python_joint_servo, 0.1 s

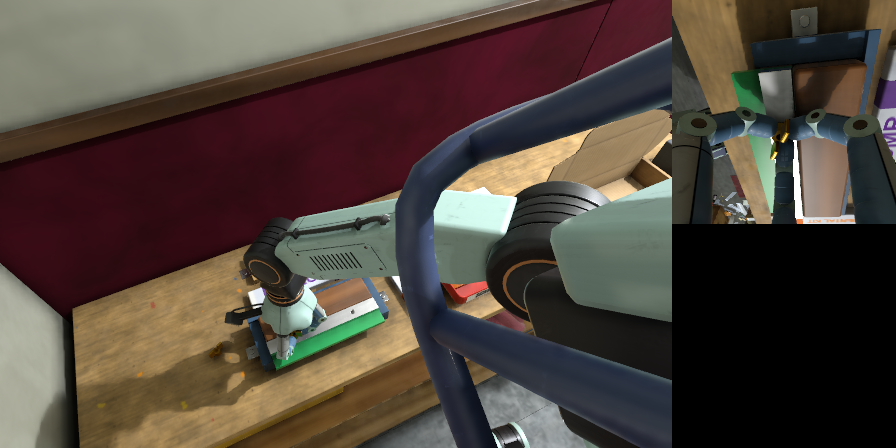R joints -45 23 93 -7 56 78, 348 365 54, -3 2 -100, 87 -50 -4, 9, tips 0 -15 132, 9 5 132, -10 6 132. Torso joints 164. Base. Camera 2 374 783, 61 -18 -77, -31 -95 -3
arm.servo_j([-0.782, 0.405, 1.627, -0.115, 0.980, 1.358])
arm.gripper.move(0.009)
arm.move_thumb(0.000, -0.015, 0.132)
arm.move_index(0.009, 0.005, 0.132)
arm.move_middle(-0.010, 0.006, 0.132)
torso.move(0.164)
base.move(0.000, 0.000, 0.000)

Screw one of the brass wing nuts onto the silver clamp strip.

arm.servo_j([-0.783, 0.408, 1.627, -0.116, 0.979, 1.359])
arm.gripper.move(0.000)
arm.move_thumb(0.000, -0.011, 0.130)
arm.move_index(0.004, 0.002, 0.129)
arm.move_middle(-0.006, 0.002, 0.128)
